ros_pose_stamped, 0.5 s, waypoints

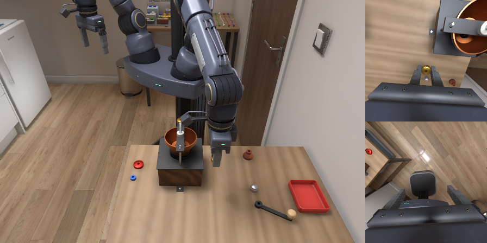R 367 -87 1129, 0 0 -100, 0 -100 0, 110. L 462 540 979, 0 0 -100, -79 -61 0, 23. Base. Camera 924 778 1500, -63 -49 -61, -61 79 0
right_pose: {position: {x: 0.3674, y: -0.0868, z: 1.1286}, orientation: {x: 1.000, y: 0.000, z: -0.001, w: 0.000}}
right_gripper: {position: 0.1100}
left_pose: {position: {x: 0.4615, y: 0.5399, z: 0.9786}, orientation: {x: -0.897, y: 0.442, z: 0.000, w: 0.000}}
left_gripper: {position: 0.0233}
base: {forward: 0.0000, left: 0.0000, turn_left: 0.000}

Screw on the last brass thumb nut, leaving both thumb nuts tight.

right_pose: {position: {x: 0.3673, y: -0.0870, z: 1.1287}, orientation: {x: 1.000, y: 0.000, z: 0.000, w: -0.001}}
left_pose: {position: {x: 0.4829, y: 0.4751, z: 1.0266}, orientation: {x: -0.997, y: -0.081, z: 0.000, w: 0.000}}
left_gripper: {position: 0.0145}
